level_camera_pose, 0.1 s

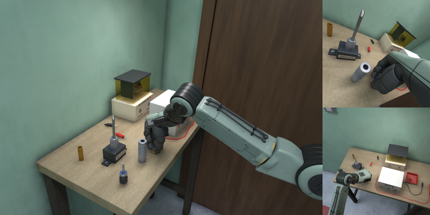R 8 463 614, 0 100 0, -45 0 89, 13, tips 19 40 148, 31 69 150, 8 75 150, -13 49 74. Camera 484, 3 45 89, 100 -6 0
R502616404500600500455500589013t500500500i500500500m500500500r500500500

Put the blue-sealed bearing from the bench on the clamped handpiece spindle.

R502616404500600500455500589000t502519494i498493497m500490495r500501497
